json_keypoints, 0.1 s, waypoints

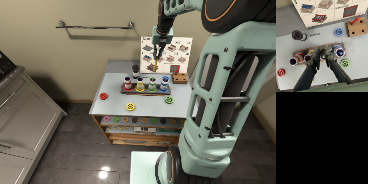R 616 27 291, 31 0 -95, 2 -100 0, 13. Base. Camera -3 136 686, 64 1 -77, 2 -100 0
{"arm": {"points": [578.7, 26.9, 405.1, 616.0, 43.8, 291.1, 616.6, 10.9, 291.2]}, "base": [0.0, 0.0, 0.000]}

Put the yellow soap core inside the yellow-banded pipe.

{"arm": {"points": [548.5, 105.1, 397.7, 585.3, 121.0, 283.6, 585.9, 90.9, 283.5]}, "base": [0.0, 0.1, 0.000]}
